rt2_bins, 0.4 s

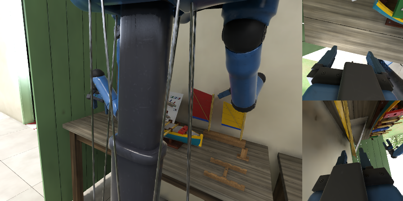R 643 -106 301, 0 81 -59, -100 0 0, 40. L 203 503 173, 24 12 -96, 2 -99 -11, 94. Base. Camera -526 -271 529, 83 48 -26, 52 -85 7

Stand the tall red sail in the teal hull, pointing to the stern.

0 128 148 113 128 128 126 147 128 128 128 128 128 128 0 128 128 128
